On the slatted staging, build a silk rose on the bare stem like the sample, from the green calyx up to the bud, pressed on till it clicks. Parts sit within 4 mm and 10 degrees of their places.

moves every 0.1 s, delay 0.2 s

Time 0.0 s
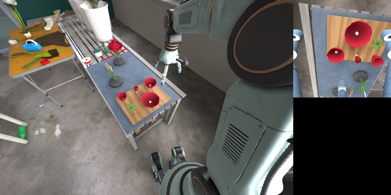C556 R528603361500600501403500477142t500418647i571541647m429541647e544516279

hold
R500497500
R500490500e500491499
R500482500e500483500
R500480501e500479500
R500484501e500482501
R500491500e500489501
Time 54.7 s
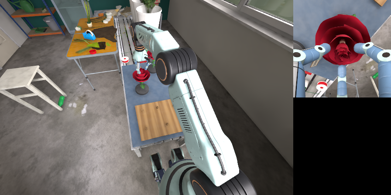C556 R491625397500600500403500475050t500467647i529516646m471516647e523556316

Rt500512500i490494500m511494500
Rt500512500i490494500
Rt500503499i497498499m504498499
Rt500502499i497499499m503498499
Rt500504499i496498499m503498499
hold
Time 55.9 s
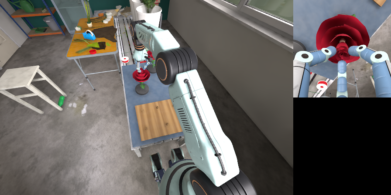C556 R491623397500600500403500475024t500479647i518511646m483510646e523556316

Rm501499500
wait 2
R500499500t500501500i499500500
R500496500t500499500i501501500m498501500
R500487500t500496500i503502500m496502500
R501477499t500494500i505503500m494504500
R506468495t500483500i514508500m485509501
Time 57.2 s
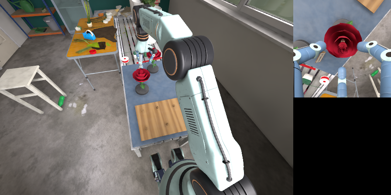C556 R499606389500600501403500475068t500457647i536521646m464521647e529540307

R524494477
R517496485
R508498493
hold
R500500500
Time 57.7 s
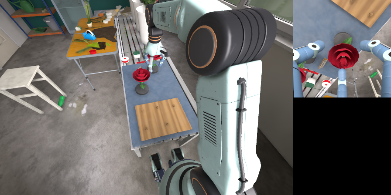C556 R511603378500600501403500475072t500456647i538522646m462522647e536527296

hold
hold
hold
hold
hold
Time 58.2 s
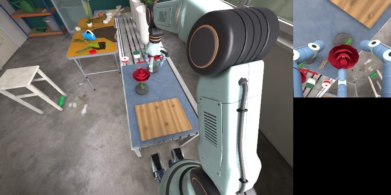C556 R511603378500600500403500475072t500456647i538522646m462522647e536527296

hold
hold
hold
hold
hold
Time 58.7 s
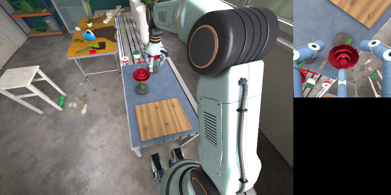C556 R511603378500600500403500475072t500456647i538522646m462522647e536527296

done
